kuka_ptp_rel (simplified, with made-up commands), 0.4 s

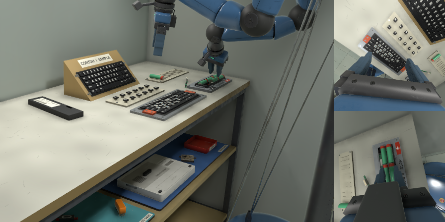R joints -14 -6 87 -36 -87 118, 395 -274 61, 7 -59 -81, -98 12 -18, 26. L joints -11 9 103 1 -106 -143, 502 132 205, 12 -4 -99, 43 -90 9, 94. Torso joints 845. Base. Camera -15 1369 443, 33 -89 -32, -93 -37 7

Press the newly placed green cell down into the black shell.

R: PTP_REL {A1 2.56, A2 6.92, A3 -8.54, A4 2.44, A5 -3.89, A6 -6.36}
L: PTP_REL {A1 -0.06, A2 -0.22, A3 0.43, A4 -0.03, A5 -0.12, A6 0.05}
